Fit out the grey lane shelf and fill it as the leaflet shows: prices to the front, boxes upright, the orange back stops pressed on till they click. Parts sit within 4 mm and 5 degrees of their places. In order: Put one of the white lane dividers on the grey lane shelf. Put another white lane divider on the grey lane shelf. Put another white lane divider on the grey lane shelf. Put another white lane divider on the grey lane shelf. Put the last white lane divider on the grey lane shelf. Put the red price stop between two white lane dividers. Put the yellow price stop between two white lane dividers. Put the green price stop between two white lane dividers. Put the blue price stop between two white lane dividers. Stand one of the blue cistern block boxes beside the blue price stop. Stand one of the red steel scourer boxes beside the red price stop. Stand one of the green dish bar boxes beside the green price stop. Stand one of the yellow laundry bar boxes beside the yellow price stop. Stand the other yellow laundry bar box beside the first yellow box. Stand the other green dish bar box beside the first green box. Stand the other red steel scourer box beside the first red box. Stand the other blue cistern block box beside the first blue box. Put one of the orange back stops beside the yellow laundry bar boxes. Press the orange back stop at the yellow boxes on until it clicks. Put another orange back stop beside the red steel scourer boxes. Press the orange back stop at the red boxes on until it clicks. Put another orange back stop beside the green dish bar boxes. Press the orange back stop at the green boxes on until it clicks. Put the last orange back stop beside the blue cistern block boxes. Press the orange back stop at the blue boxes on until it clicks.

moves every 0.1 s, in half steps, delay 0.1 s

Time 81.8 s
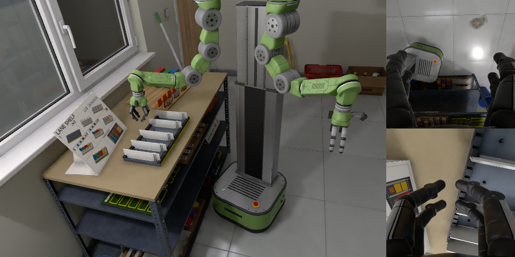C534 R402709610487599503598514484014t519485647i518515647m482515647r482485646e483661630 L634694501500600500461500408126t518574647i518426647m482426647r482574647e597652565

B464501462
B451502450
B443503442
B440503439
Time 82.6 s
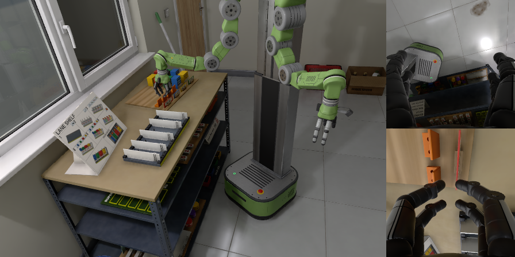C534 R432709683487599506590514458014t519485647i518515647m482515647r482485646e513661676 L626694514500600499437499422126t518574647i518426647m482426647r482574647e606652584

hold
hold
hold
hold
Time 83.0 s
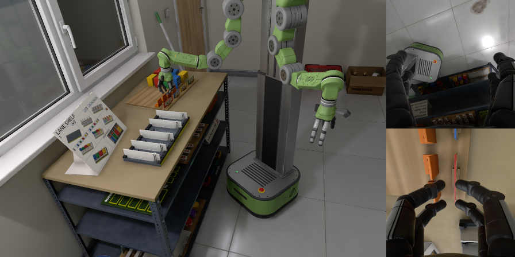C534 R435709687488599507589514456014t519485647i518515647m482515647r482485646e518661682 L624695513500600500435500424126t518574647i518426647m482426647r482574647e608652586

hold
hold
hold
hold
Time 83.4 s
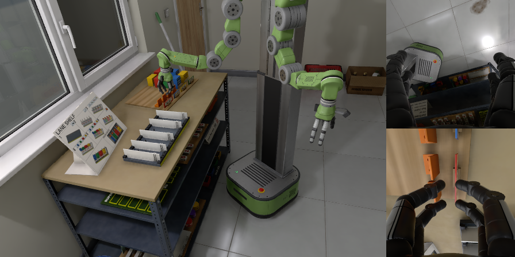C534 R435709687488599506589514456014t519485647i518515647m482515647r482485646e518661682 L625694514500600500435500424126t518574647i518426647m482426647r482574647e608652586

hold
R500510500
R502522500
R504534501
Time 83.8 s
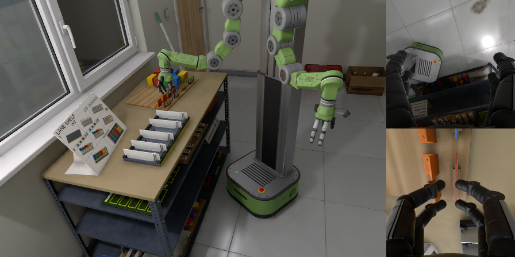C534 R435711687488599507589514456014t519485647i518515647m482515647r482485646e518661682 L624694514500600500435500424126t518574647i518426647m482426647r482574647e608652586

R502538502
R502536502
R502526500
R502514500
